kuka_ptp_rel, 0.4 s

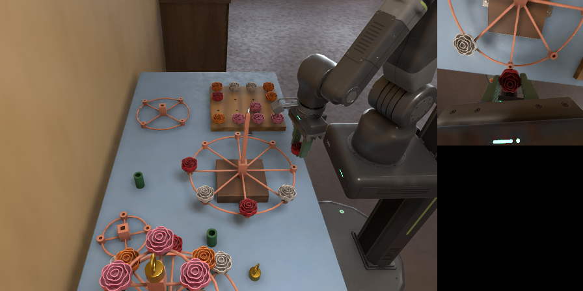R joints -26 19 127 0 34 13, 315 51 150, 0 0 -100, 22 -98 0, 38. Torso joints 467. Base. Camera 571 662 727, -4 -73 -68, -100 4 2

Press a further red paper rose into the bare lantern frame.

PTP_REL {A1 0.15, A2 1.54, A3 0.31, A4 0.01, A5 -1.84, A6 -0.16}
GRIP(38.0)
